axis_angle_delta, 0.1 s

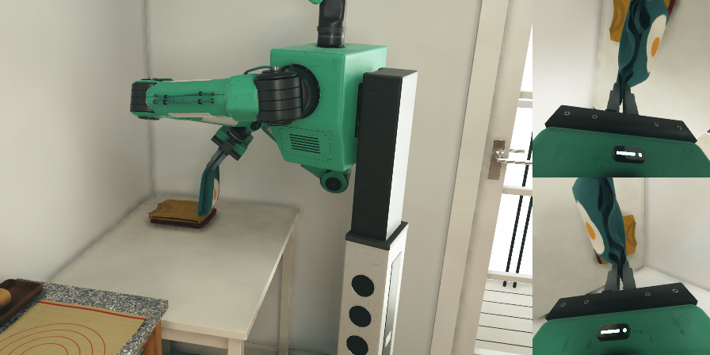R 521 -170 1045, 54 22 -81, 75 30 59, 7. L 471 -48 1046, 55 24 -80, -74 -30 -60, 7. Base. Camera -518 1346 1586, 46 -83 -32, -87 -50 3

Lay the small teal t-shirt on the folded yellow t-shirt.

right position: 0.1 -0.1 -0.1; gripper: 0.6
left position: 0.1 -0.1 0.0; rotation: 0.85 0.19 0.49 0.1; gripper: 0.6
base: 4.0 -0.4 -2.6
